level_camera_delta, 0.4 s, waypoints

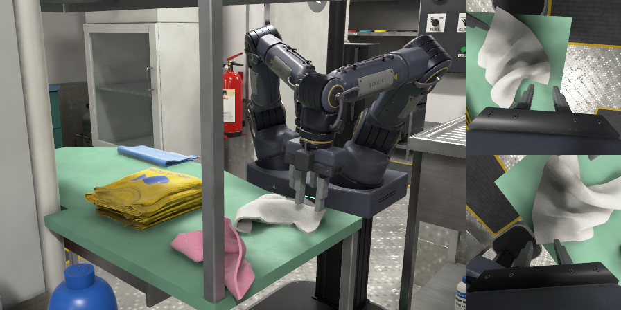R 167 355 1087, -8 100 -2, -94 -8 -33, 43. L 155 339 916, -6 100 5, 73 8 -68, 37. Base. Camera 1267, 0 26 97, 100 0 0

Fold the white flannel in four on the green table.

R498537500499500499500 L501553505 B500500500
